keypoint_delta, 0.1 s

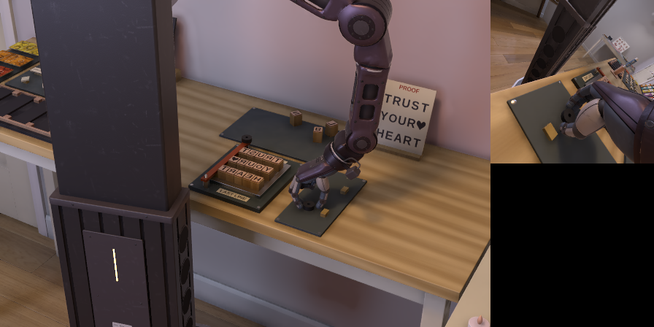R 134 1016 1449, -1 100 0, -98 -1 19, 27, tips 12 19 104, 20 59 105, 5 59 105, -8 34 55, -18 32 50. Base. Camera 1858, 0 53 85, 100 1 0

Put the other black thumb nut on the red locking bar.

R500502501492500501507500498t500504500i500496500m500495500r500501499l500500499 B500500500
